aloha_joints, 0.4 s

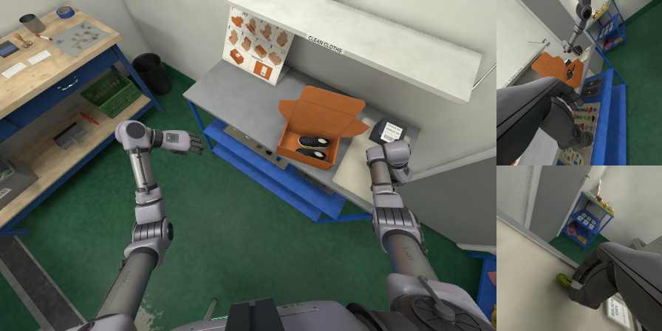R joints 22 36 45 -5 -87 114, 360 -718 24, 1 -7 -100, -67 -74 5, 16, tips 15 28 124, 21 59 126, 5 59 125, -12 59 121, -30 55 110. L joints 31 9 91 60 -109 -75, 544 182 167, 12 -18 -97, 10 98 -17, 52, tips 15 -13 125, 24 -80 126, 5 -80 126, -14 -80 122, -35 -80 109. Torso joints 551. Base. Head -8 69. Camera 215 -8 788, 36 -5 -93, -14 -99 0
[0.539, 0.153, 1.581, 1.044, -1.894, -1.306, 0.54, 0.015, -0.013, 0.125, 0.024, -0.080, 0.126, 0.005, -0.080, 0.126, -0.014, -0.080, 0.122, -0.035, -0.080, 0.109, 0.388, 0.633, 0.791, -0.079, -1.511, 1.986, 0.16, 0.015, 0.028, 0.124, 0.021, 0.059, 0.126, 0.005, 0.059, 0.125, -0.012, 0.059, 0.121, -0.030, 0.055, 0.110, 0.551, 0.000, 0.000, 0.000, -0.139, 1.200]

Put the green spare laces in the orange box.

[0.539, 0.154, 1.581, 1.045, -1.894, -1.305, 0.54, 0.015, -0.013, 0.125, 0.024, -0.081, 0.126, 0.005, -0.080, 0.126, -0.014, -0.080, 0.122, -0.035, -0.080, 0.109, 0.234, 0.713, 1.160, 0.032, -1.698, 1.944, 0.01, 0.016, 0.040, 0.122, 0.021, 0.052, 0.124, 0.005, 0.055, 0.124, -0.012, 0.059, 0.121, -0.030, 0.055, 0.110, 0.551, 0.000, 0.000, 0.000, -0.139, 1.200]
